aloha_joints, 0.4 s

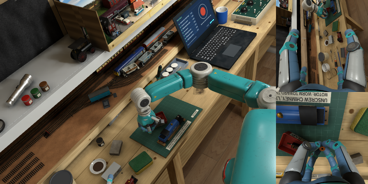R joints 80 42 -63 79 -94 95 -159, 539 -185 70, 0 0 -100, 86 51 0, 7, tips 0 -8 123, 9 0 122, 0 12 123, -11 0 122. L joints 52 70 0 107 -68 81 -125, 447 269 347, 39 -76 -52, -91 -24 -34, 126, tips 0 73 123, 73 0 123, 0 -73 123, -73 0 123. Torso joints 438. Base. Camera 84 495 1090, 41 -60 -68, -90 -38 -20
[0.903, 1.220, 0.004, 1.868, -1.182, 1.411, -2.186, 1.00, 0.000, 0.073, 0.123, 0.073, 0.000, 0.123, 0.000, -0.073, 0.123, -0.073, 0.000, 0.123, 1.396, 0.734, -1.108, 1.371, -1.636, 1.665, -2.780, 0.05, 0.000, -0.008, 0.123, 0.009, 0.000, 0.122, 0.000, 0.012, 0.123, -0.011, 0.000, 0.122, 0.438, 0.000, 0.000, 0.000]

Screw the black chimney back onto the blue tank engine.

[0.902, 1.220, 0.005, 1.868, -1.182, 1.411, -2.187, 1.00, 0.000, 0.073, 0.123, 0.073, 0.000, 0.123, 0.000, -0.073, 0.123, -0.073, 0.000, 0.123, 1.331, 1.011, -1.033, 1.706, -1.548, 1.708, -2.763, 0.00, 0.000, 0.000, 0.118, -0.002, 0.000, 0.116, 0.000, -0.001, 0.116, 0.002, 0.000, 0.115, 0.438, 0.000, 0.000, 0.000]
